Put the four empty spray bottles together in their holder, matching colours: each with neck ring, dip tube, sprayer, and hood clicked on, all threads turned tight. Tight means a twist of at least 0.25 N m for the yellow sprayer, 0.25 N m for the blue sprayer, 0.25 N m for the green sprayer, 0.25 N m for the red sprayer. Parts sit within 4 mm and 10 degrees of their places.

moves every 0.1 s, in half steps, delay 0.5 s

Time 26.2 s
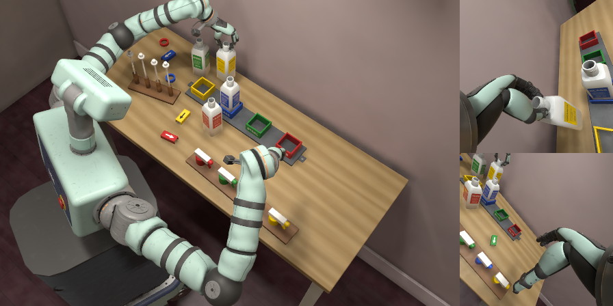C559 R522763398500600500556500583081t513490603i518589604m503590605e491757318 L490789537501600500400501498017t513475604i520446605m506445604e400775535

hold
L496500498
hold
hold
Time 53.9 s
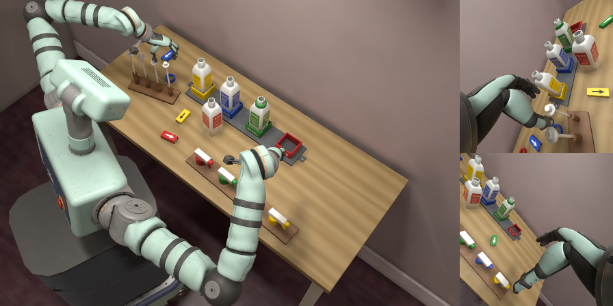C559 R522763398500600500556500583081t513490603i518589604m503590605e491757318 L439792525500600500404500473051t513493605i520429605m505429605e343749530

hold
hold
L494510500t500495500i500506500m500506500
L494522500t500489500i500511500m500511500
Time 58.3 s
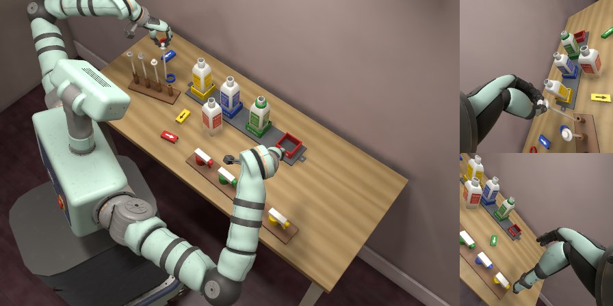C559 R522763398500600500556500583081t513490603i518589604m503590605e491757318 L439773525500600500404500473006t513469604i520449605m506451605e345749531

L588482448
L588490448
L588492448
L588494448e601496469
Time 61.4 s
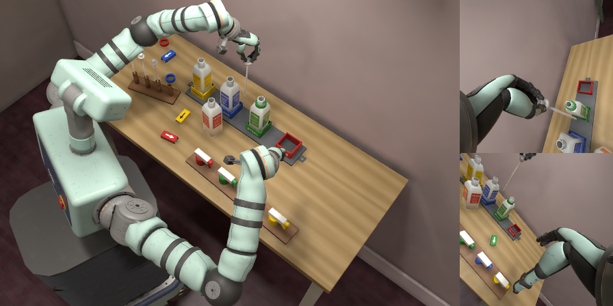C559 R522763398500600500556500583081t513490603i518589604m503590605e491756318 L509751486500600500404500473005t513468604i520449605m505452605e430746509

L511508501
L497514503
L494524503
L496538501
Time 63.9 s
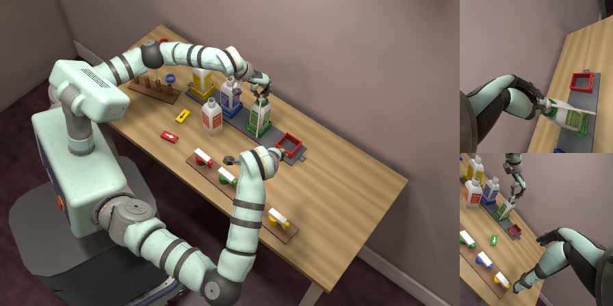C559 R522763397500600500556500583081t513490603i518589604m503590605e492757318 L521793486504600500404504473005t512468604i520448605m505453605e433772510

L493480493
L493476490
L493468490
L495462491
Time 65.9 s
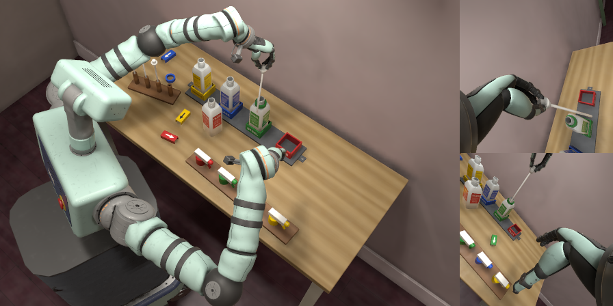C559 R522763398500600500556500583081t513490603i518589604m503590605e491756318 L520751480503600501404503473004t512467604i520448605m505453604e436745498

hold
L495498507506500497500
L497498511513500496500
L498498513517500495500
L498498515520498495500
L498500518520498495500
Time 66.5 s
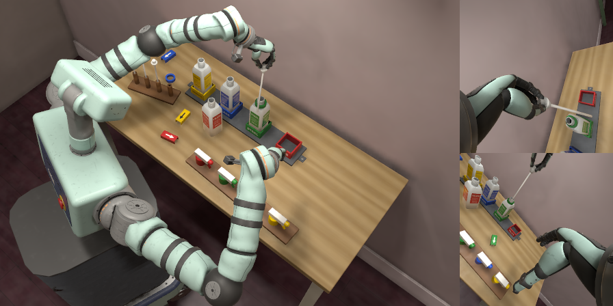C559 R522763398500600500556500583081t513490603i518589604m503590605e491756318 L520751480503600501404503473004t512467604i520448605m505453604e437745498

L499502517520500495500
L498502513517500495500
L497502511513500496500t502491498i499507498
L495506507509500498500
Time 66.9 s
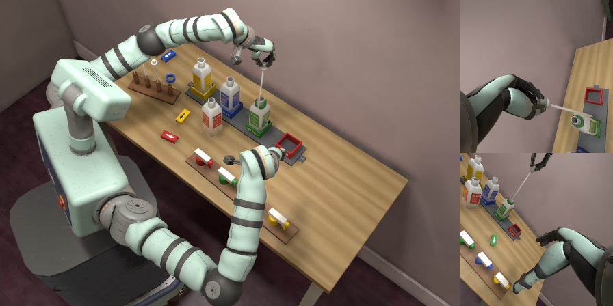C559 R522763398500600500556500583081t513490603i518589604m503590605e491756318 L520751482505599509404507473004t512467604i520448605m505453604e436745498

L496510504
L496508501
L496504501
L497500500
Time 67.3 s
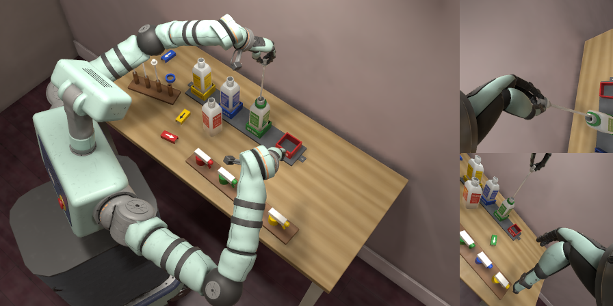C559 R522763398500600500556500583081t513490603i518589604m503590605e491756318 L521752486508597523405515474004t512467604i520448605m505453604e436746500

L497498500
hold
hold
hold
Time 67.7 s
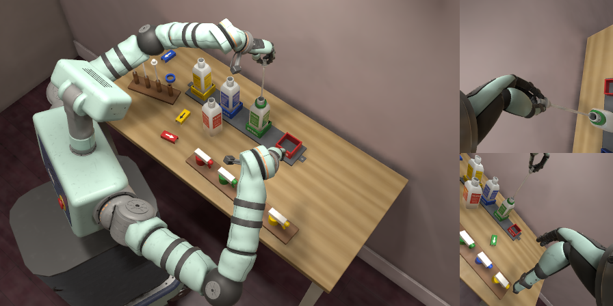C559 R522763398500600500556500583081t513490603i518589604m503590605e491756318 L521754487509596527405516475003t512467604i521447606m505453604e435748501

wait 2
L496504501
L496512501
L496522501
L496536501
L496558501
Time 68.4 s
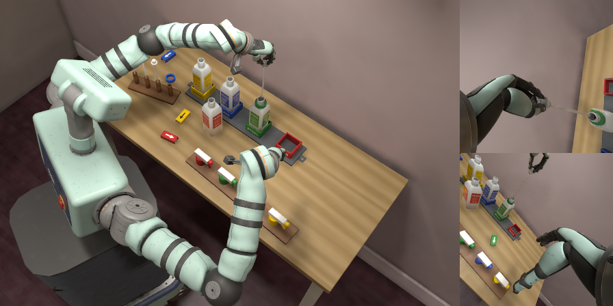C559 R522763398500600500556500583081t513490603i518589604m503590605e491756318 L521754487509596527405516475003t512467604i521447606m505453604e435748501

L496578501
L497590500
L497594500500500500500
L496592501
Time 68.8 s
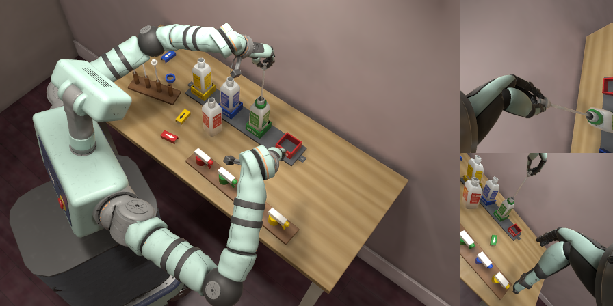C559 R522763398500600500556500583081t513490603i518589604m503590605e491756318 L521759487509596527405516475003t512467604i521447606m505453604e435750502

L496582501t502491496i498508497m500501499
L496562498
L496538498
L497520500
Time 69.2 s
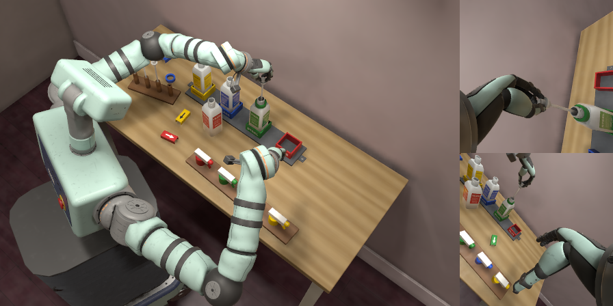C559 R522763398500600500556500583081t513490603i518589604m503590605e491756318 L521777487509596527405517474003t512467604i521447606m505453604e435760507

L497510500
L496502501
hold
hold
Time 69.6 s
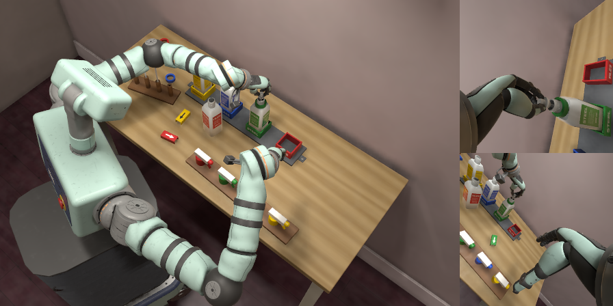C559 R522763398500600500556500583081t513490603i518589604m503590605e491756318 L521793487509596528405517474004t512467604i520447606m505453604e434770509

L499498501
hold
hold
hold
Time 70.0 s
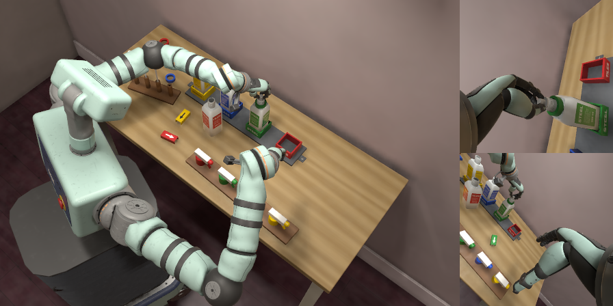C559 R522763398500600500556500583081t513490603i518589604m503590605e491756318 L521796487509596527405517474004t512466604i520447605m505453604e433772510

hold
Ri501500500
Rm501500500
Ri502500500m502500500
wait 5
R485518513500506500500t500505501i500492501m500494500 Lt501496499i499505499m500501500
R475540525500512500500t500511501m500489500 Lt499500500i500501500m500501500
R466554534500516500500t500508501i500494500m500488500 Lt500501500i500499500m500499500
R461562540500518500500t500505500i500495500m500495500 Lt500502500i500498500m500498500
R458568543500520500500t500501500i500499500 L496494501t500503500i500497500m500497500
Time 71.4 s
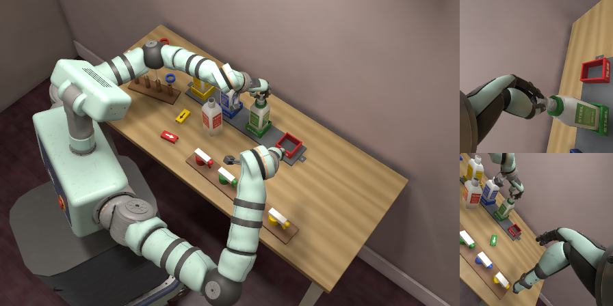C559 R522763398500600500556500583081t513490603i520589604m505590605e491756318 L521796487509596527405516474004t512467604i520447605m505453604e433772510

R456572544500520500500t500515501i500493501m500494500 L496488501t500503500i500497500m500497500
R456574544500520500500t500502500i500498500m500498500 L494474503t501511500i500492499m500490500
R456574544501522499500t500512500i500493500m500494499 L487460504497502500500t501516501i500488500m500485501
R455572546501522499500t500496499i500501500m500501500 L465454512496504501500t500515501
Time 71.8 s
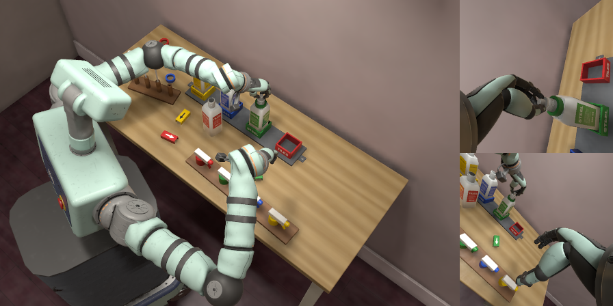C559 R517773403500600500564500577068t513499605i520580605m505578605e492758318 L521796487509596527405516474006t512467604i521446606m505452605e433772510

R453572547500522500500i500502500m500502500e536546573 L443454524494506503500i499496500m501492500e464478543
R453572547500522500500 L423462534493506504500i499501500
R455572546500522500500 L409468539493506504500
R459570542501520501500 L400472541491508505500i500501500
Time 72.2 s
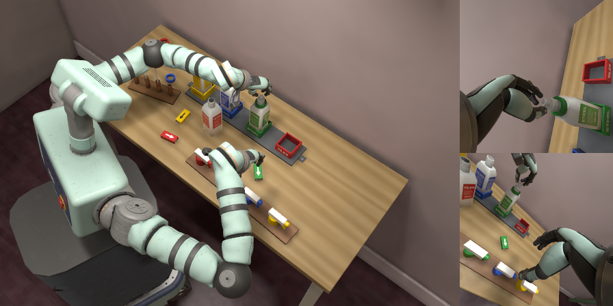C559 R508790413500600499575500566057t513506605i520575606m505575605e497763324 L521792487509596527405516475019t512475604i521440605m505445605e433771510

R464566538501518501500t500499500 L400472541491508505500
R472558525500516500500 L400474541491508505500
R481544517501512499500 L400474541491508505500
R488522508 L399472540491508505500
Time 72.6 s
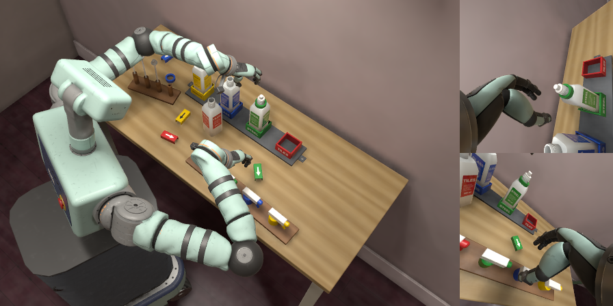C559 R499807423500600500585500552060t513503604i520576606m505576605e505771339 L508784492509597522403514478039t512486605i520434606m506434605e425766518

R496506501500502500500 L399472540491508505500
R499498499 L400472541490508507500
L401474540491508508500
L401474540493508507500
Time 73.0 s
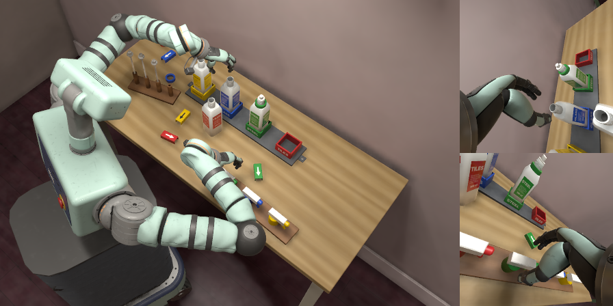C559 R492821430500600500591500541061t513502604i520576606m505576605e508779355 L486779502508598516402511484040t512487605i520434605m506434605e407764532

L401474540493508507500
L404476540493508507500e388472480
L410480538491508505500
L426492528493506504500
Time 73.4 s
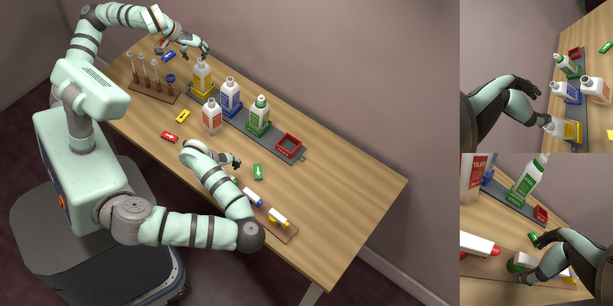C559 R491824431500600500592500539061t513502604i520576606m505576605e508781357 L465773511506599509401507489040t512487605i520434605m506434605e383760539

L445500520496504504500
L468502510
hold
hold
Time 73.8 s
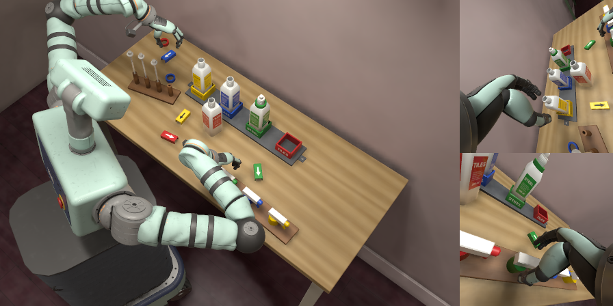C559 R491824431500600500592500539061t513502604i520576606m505576605e508781357 L444769519503600503400503495040t512487605i520434605m506434605e357754537

hold
hold
hold
L497496497
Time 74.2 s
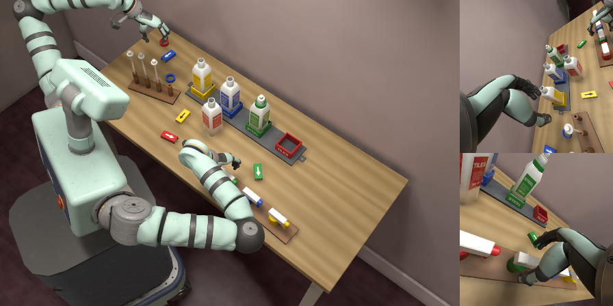C559 R491823431500600500592500539061t513502604i520576606m505576605e508781357 L434769523501600500400501498040t512487605i520434605m506434605e339741525

hold
hold
hold
hold
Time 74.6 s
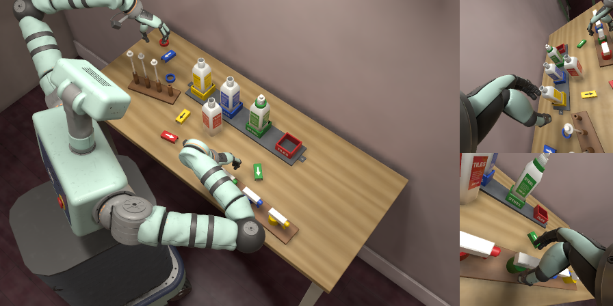C559 R491824432500600500592500539061t513502604i520576606m505576605e508781357 L434769523500600500400500498040t512487605i520434605m506434605e339741525

L497498494
hold
hold
hold
R499520499t500506500i500496500m500494500
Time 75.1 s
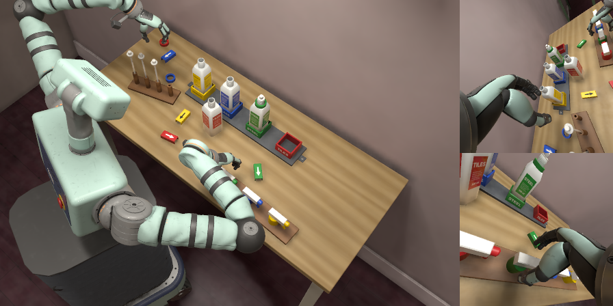C559 R491824431500600500592500539061t513502604i520576606m505576605e508781357 L434769523500600500400500498040t512487605i520434605m506434605e339741525

R499540499500502500500t500512500i500490500m500489500
R499542499t500512500i500489500m500488500
R500534497t500511500i500489500m500488500e492538494
R499520496t500510500i500489500m500493500
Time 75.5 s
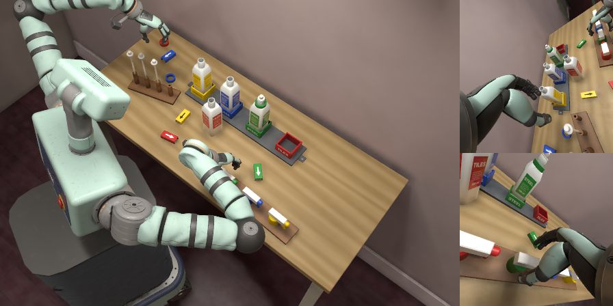C559 R491824431500600500592500539061t513502604i520576606m505576605e508781357 L434769523500600500400500498040t512487605i520434605m506434605e339741525

R497508497t500503500i500498500m500498500
R499502499t501509498i500496499m500496499
Rt501515496i499493498m500493497 L497498497
Rt501515496i499492498m500492497
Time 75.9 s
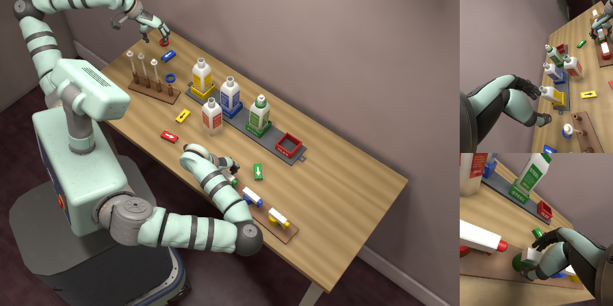C559 R492831432500600500592500538040t513513604i520566606m505565605e507786357 L434769523500600500400500498040t512487605i520434605m506434605e339741525

R499496499t501516496i499490498m500491498
R499478499
R500458500500498500500
R504442510500490500500i499491498
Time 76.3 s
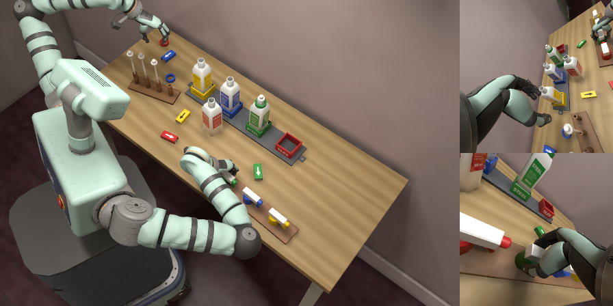C559 R491834431500600500592500538030t513519604i520561605m505560605e506790357 L434769523501600500400501498040t512487605i520434605m506434605e339741525

R513432523500482500500
R523428541500476500500
R532428557500472500500
R537430566500470500500
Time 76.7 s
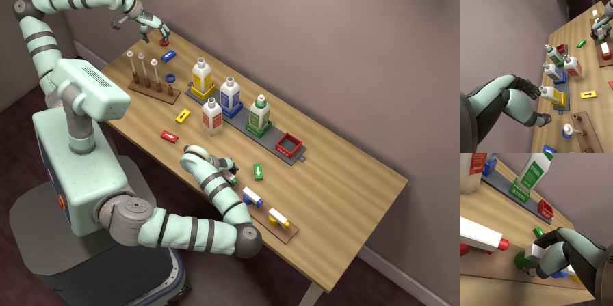C559 R492831432500600500592500539028t513519604i520560605m505559605e506789357 L434769523500600500400500498040t512487605i520434605m506434605e339741525

R539430570503468500500
R539430570503468500500e499498547
R539430570501470499500
R539432570501470499500
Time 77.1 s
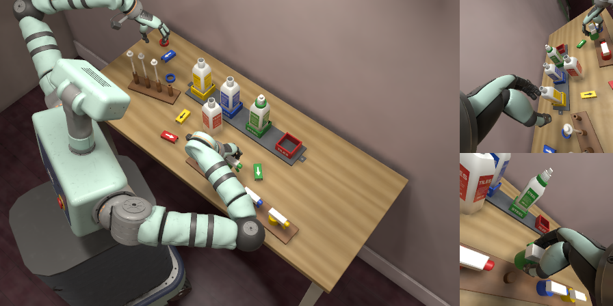C559 R496817439500600499586500552028t513519604i520560605m505559605e508781359 L434769523500600500400500498040t512487605i520434605m506434605e339741525

R540432572501470499500
R540432572501470499500
R543436572501468499500
R543446572501470499500
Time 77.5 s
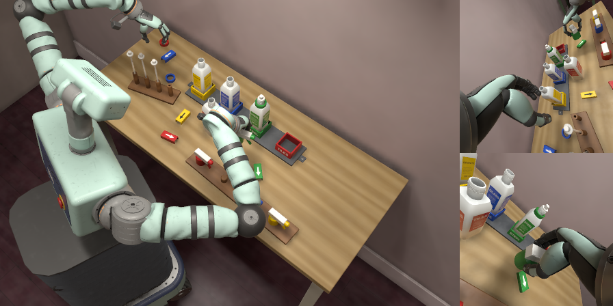C559 R504802455499600499571501570028t513519604i520560605m505559605e508778367 L434769523500600500400500498040t512487605i520434605m506434605e339741525

R540460569501474499500
R530492554503478497500
R519518536503482497500
R512516516
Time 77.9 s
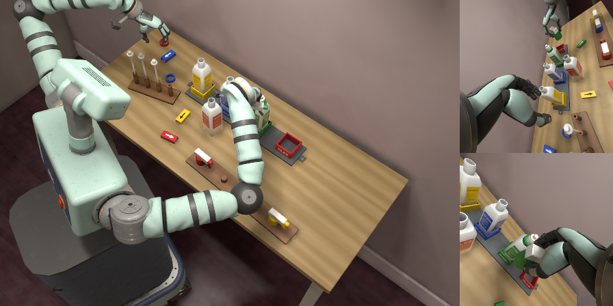C559 R514787471499600499553501585028t513519604i520560605m506559605e507773381 L434769523500600500400500498040t512487605i520434605m506434605e339741525

R504504502501498499500 L499496496
hold
hold
R497498497
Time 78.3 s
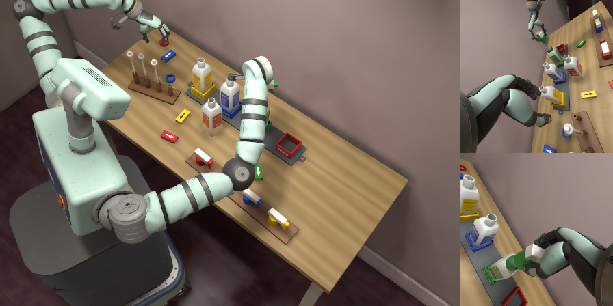C559 R521782485499600500535501594028t513519604i520560605m505559605e501768396 L434769523500600500400500498040t512487605i520434605m506434605e339741525

hold
Rt502517496
hold
hold
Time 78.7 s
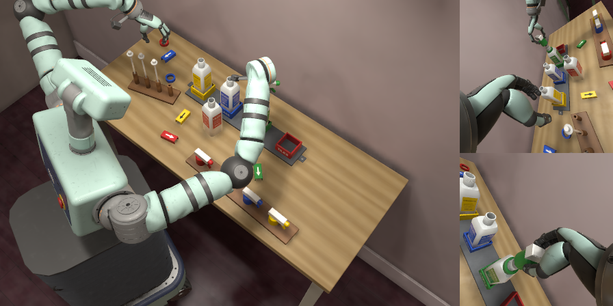C559 R522784486500600500533500595028t513519604i520560605m505559605e500769398 L434769523500600500400501498040t512487605i520434605m506434605e339741525

hold
hold
R500496494
hold
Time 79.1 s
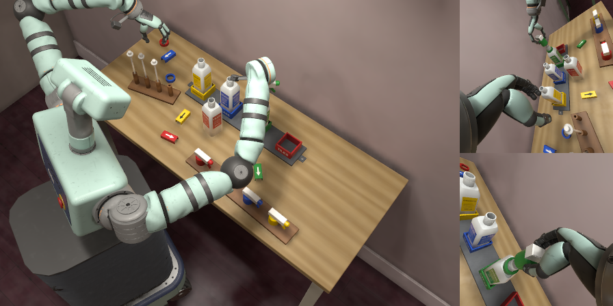C559 R522784486500600500533500594028t513519604i520560605m505559605e500770398 L434769523500600500400500498040t512487605i520434605m506434605e339741525

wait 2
R500502497497500497500
R500510497496500496500
R499518496499500496500
R499522496
